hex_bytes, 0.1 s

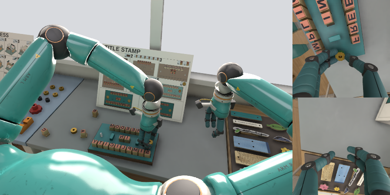R 253 547 503, 1 100 0, -3 0 100, 30, tips 0 -24 146, 12 23 147, -12 22 147. L 21 596 484, 0 100 -1, 54 0 84, 16, tips 0 17 145, 12 -17 146, -12 -17 146. Base. Camera 1451, 1 63 78, 100 -1 0

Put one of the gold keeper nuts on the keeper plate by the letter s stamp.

800800800800800800C248008008008008008008008008008018018157ED807800FD5800800800800800800800800800800800800
